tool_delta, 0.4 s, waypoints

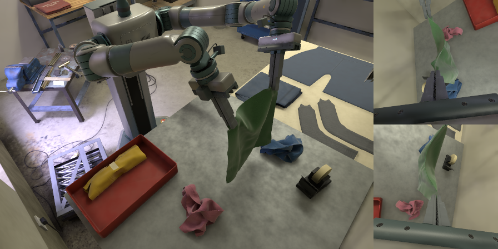R 105 520 481, 42 89 -17, 64 -42 -64, 2. L 269 522 644, -9 79 -61, -64 42 64, 2. Base. Camera 887, -4 73 68, 100 5 0

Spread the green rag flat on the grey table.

R498502502500501500503 L500498502500501499498 B501500500
